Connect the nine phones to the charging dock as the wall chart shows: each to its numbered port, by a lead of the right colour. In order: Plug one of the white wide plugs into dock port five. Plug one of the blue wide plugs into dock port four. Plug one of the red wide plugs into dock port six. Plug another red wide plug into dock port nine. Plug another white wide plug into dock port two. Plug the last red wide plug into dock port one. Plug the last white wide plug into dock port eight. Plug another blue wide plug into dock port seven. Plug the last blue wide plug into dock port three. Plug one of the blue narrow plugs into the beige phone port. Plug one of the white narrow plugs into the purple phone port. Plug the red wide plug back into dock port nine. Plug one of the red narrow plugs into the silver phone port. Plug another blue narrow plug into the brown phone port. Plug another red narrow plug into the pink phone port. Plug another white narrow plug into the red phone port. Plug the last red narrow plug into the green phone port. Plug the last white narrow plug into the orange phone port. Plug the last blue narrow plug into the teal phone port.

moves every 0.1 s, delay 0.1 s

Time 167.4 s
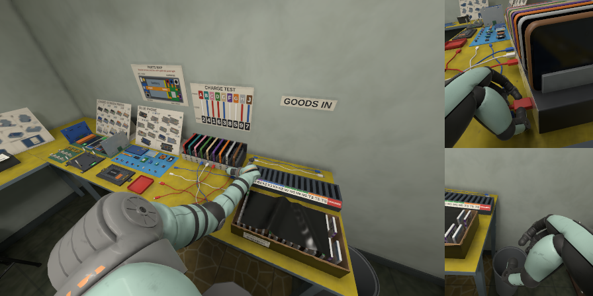C537 R618613246460582542572499570014t514521591i514558591m506537562e590604149 L513661406510579560598504479005t511473590i515449593m505462553e490616315 E544535

hold
L500499502t505486493i503515491
L500499500500500500500t499500500i500501500
Lt500501500i500499500
L499497499t500502500i500498500
L498489492t500503500i500498500e495507493
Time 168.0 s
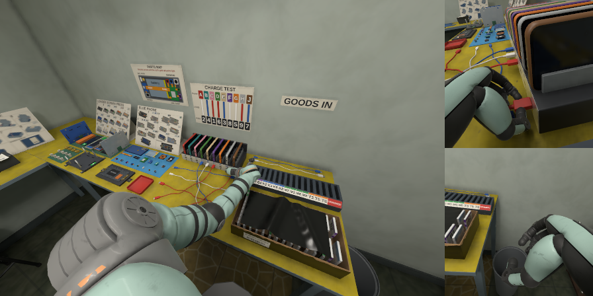C537 R618613246460582541571500570014t514521591i514558591m506537562e590604149 L513661405510579560598504479005t511473590i515448593m505462553e490616314 E544535

L496481486500501500500t500503500i500498500
L494480484500506500500t501505500i499494499m500501503
L493482486500511500500t502504500m500501506
L492486489500515500500t503502500i500497499m500502506
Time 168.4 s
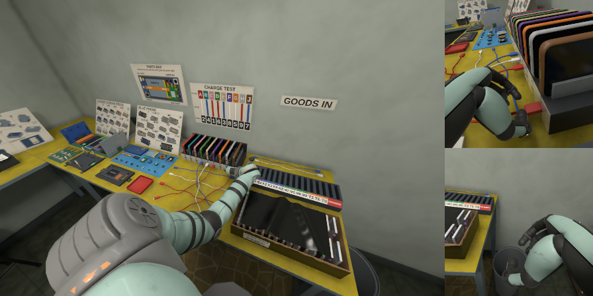C537 R618613246460582541571500570014t514521591i514558591m506537562e590604148 L512655400512580559597504475010t511477590i515445593m505463553e486621308 E544535

L491490492500517500500i500499499m500500505
L490492493499517500500m500500504e466510492
L490494493499517499500e461507497
L489495493500518499500e460504497
